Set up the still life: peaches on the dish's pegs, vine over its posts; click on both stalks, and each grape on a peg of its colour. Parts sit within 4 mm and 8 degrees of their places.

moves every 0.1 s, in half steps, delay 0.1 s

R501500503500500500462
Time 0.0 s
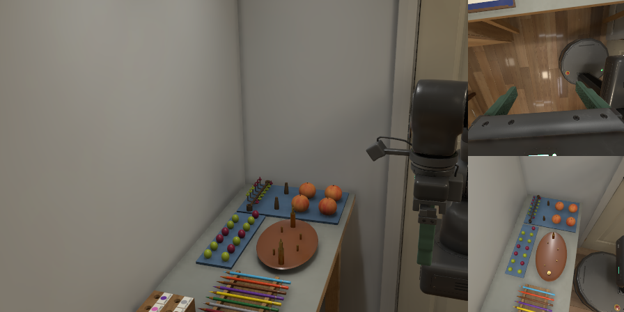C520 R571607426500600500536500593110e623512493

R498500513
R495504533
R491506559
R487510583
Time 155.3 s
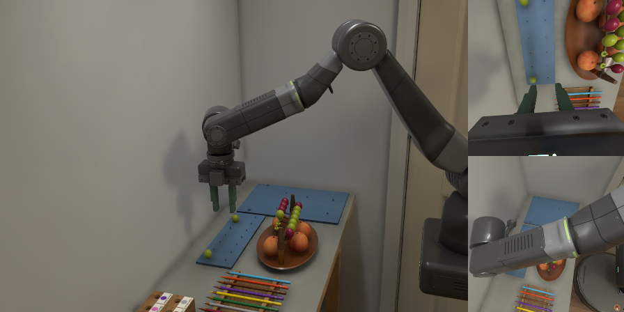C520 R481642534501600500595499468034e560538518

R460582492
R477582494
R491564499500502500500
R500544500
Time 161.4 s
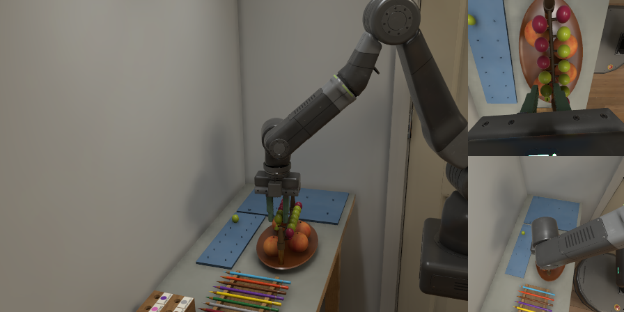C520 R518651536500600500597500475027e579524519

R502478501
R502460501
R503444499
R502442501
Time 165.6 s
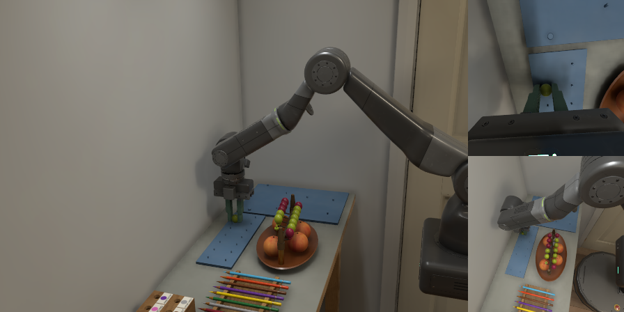C520 R489672581500600500594500465021e551555545

R501476498
R502452497
R506422492
R511402484500498500500
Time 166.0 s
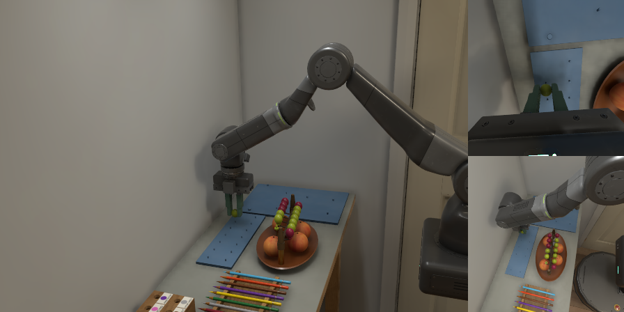C520 R489665581500600500594500465020e553552544

R518398466500496500500
R528406449501496498500
R539424430501496498500
R547444414500494500500
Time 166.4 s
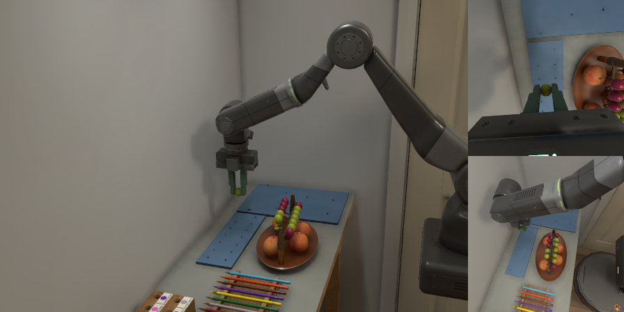C520 R493645572500600500595500468020e562539538

R553468405500494500500
R554484401498494499500
R555494399498494499500
R555498399
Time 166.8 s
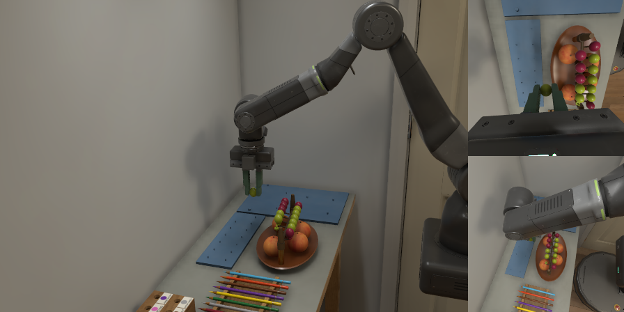C520 R504639552500600500596500472020e574528527

R553500405500496500500
R547504414
R535512439
R522520464
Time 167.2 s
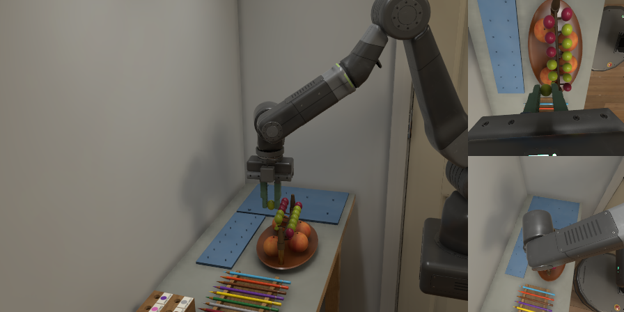C520 R514640533500600501597500474020e583522518

R510532485
R503536495
R501524498
hold
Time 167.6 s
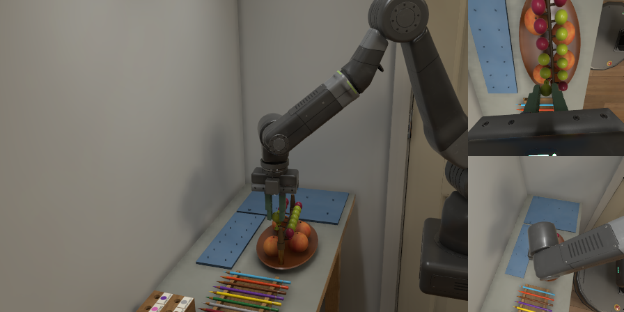C520 R516646529500600500597500474020e581523516

hold
R503498502500498500500
hold
hold
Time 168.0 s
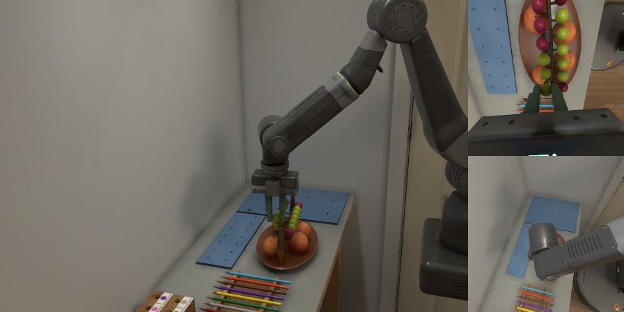C520 R516647529500600500597500475020e581523515

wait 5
R504504501
R504508501
R503512499
R502512501
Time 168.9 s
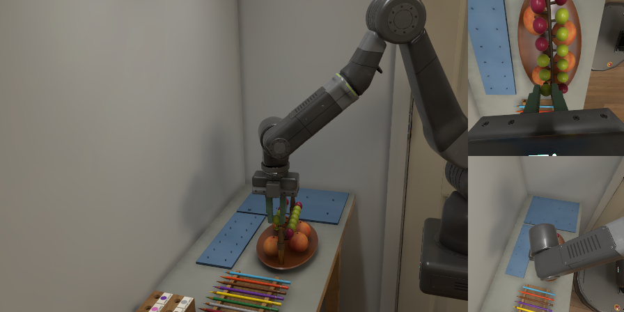C520 R516648530500600500597500475020e580523516

R502514501
R502514501
R503516499
R506522499
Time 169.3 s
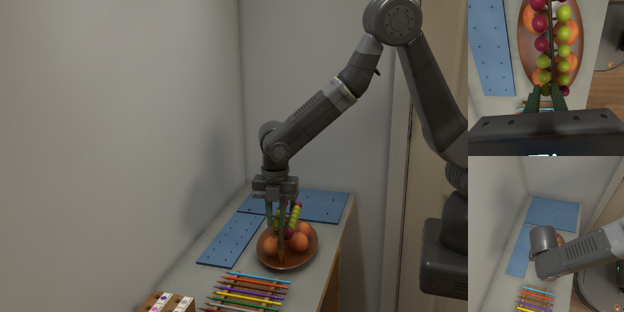C520 R516651530500600501597500475020e578524516

hold
R506520499
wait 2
R507510500
R507500500499500497510
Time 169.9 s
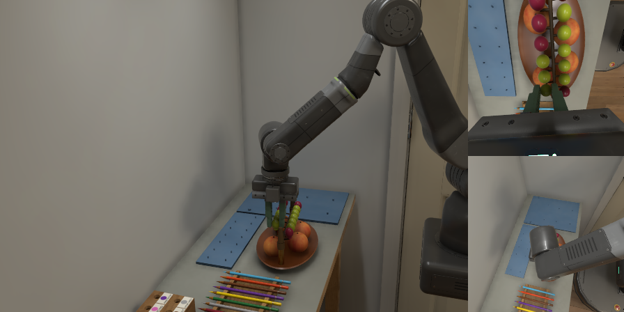C520 R516651530499600501597501475020e578525515

R506498499498500499507
hold
hold
hold
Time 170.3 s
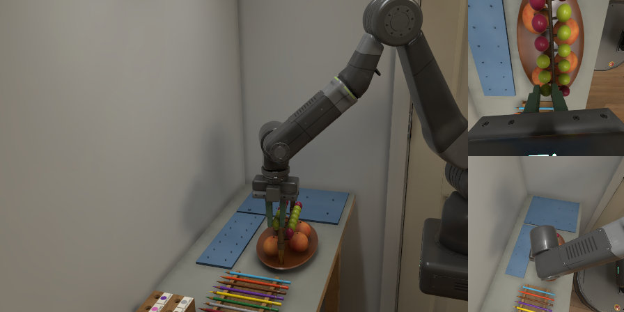C520 R516651530499600500597501475022e579524516

hold
R502496501
R502478501
R502456501
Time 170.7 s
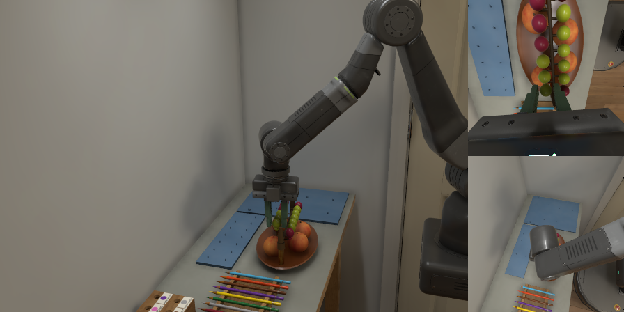C520 R516650530500600500597500475027e578524516

R506426499
R508406498
R521398495
R535402488
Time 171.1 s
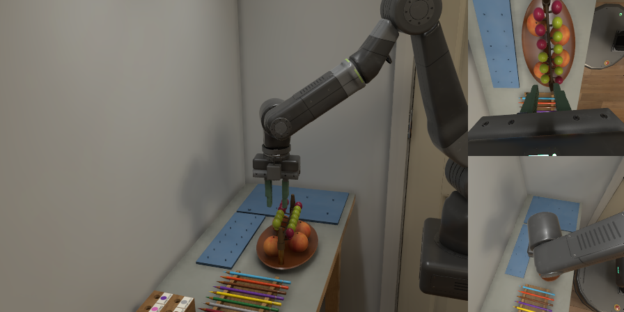C520 R517634529500600500597500475027e588519516

R552422480
R565444477501500498540
R560470480501500498540
R545488485500500500540
